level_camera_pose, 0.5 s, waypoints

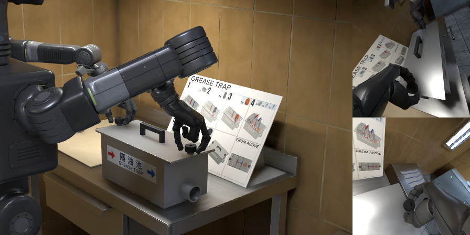R 43 549 1530, 0 100 -1, 96 0 -26, 37, tips 14 21 124, 24 72 125, 7 72 125, -10 41 60, -22 40 54. L -177 550 1785, 0 100 0, -96 0 27, 36, tips 16 -21 124, 24 -72 125, 7 -72 126, -10 -41 60, -22 -40 54. Base. Camera 723, 0 29 96, 100 -1 0
R511637632500600499596500474037t500500500i500500500m500500500r500500500l500500500 L456637696500600500404500527036t500500500i500500500m500500500r500500500l500500500 B500500500

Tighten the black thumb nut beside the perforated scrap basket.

R511638632500600500583500556036t501501500i499500500r500499506l500500505 L456637696500600500417500444036t500501500m500501500r500500505l500500505
